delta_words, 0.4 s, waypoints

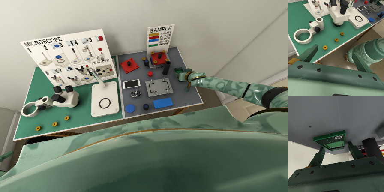R 272 604 449, -12 69 72, -99 0 -16, 74. L -609 471 -23, 41 67 62, 83 1 -56, 110. Base. Camera 619, 0 92 40, 100 0 0

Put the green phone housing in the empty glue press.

R right 1 tipaway 0 close 22 L right 0 B500500500
